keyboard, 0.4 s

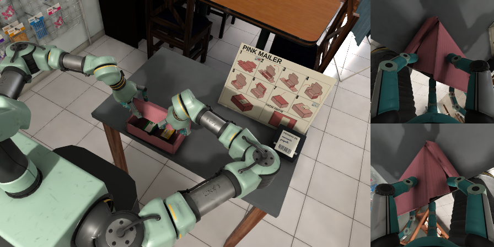R 18 816 614, -12 92 37, -21 34 -92, 69, tips 0 -43 147, 36 21 147, -37 21 147. L -131 815 692, 38 92 11, 63 -35 69, 69, tips 0 42 147, 36 -21 147, -38 -21 147. Base. Camera 1753, 6 80 60, 100 -7 0

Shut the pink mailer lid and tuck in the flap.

R> d2 f10 s6 i2 q2 l5 x14 thumb 0 5 -1 index -8 -5 -2 middle 6 -3 -2 L> a8 f10 s2 i5 e2 j1 x4 middle 1 0 1
